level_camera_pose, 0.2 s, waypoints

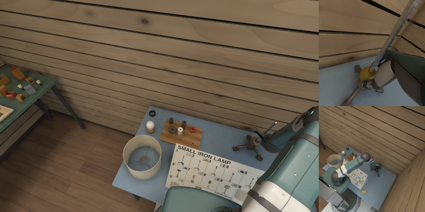R 591 835 411, -14 94 32, 94 3 33, 30, tips 16 15 125, 16 76 125, 6 45 63. Base. Camera 1692, 0 78 63, 100 0 0
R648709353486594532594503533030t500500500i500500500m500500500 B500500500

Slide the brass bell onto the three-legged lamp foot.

R648716353486594532594503533015t501526495i502475494
